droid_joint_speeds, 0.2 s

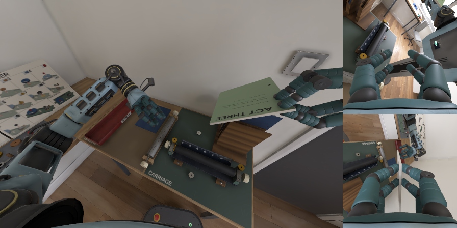R joints 30 79 12 127 140 -77 -12, 330 -175 435, 14 84 -52, 33 45 83, 0, tips 19 -7 130, 19 8 131, -19 7 131, -19 -7 130. L joints 49 44 -37 97 -52 97 -107, 393 106 261, -47 -77 -42, -70 4 71, 30, tips 19 23 131, 19 -23 131, -19 -23 131, -19 23 131. Torso joints 686. Base. Camera 131 12 586, 67 11 -74, 16 -99 0

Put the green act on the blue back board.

[0.83, -0.85, -1.11, -0.05, -0.35, -0.64, -0.70, 1.00, 0.000, 0.000, 0.000, 0.000, 0.000, 0.000, 0.000, 0.000, 0.000, 0.000, 0.000, 0.000, 0.00, -0.01, 0.00, -0.02, -0.01, 0.00, -0.01, 0.73, 0.000, 0.000, 0.000, 0.000, 0.000, 0.000, 0.000, 0.000, 0.000, 0.000, 0.000, 0.000, 0.002, 0.000, 0.000, 0.00]
